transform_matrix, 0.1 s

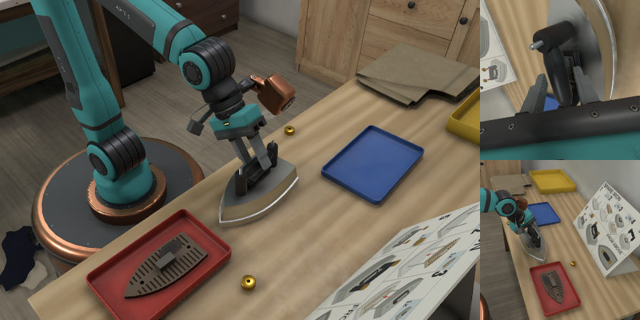R 583 69 89, 54 6 -84, -83 -9 -55, 41. Camera 1006 -390 668, -53 51 -68, 70 71 -1
matrix: 0.109 -0.833 0.543 0.583 -0.994 -0.092 0.060 0.069 0.000 -0.546 -0.838 0.089; gripper: 0.041

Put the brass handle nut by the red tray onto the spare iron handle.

matrix: 0.109 -0.833 0.543 0.577 -0.994 -0.091 0.060 0.068 0.000 -0.546 -0.838 0.100
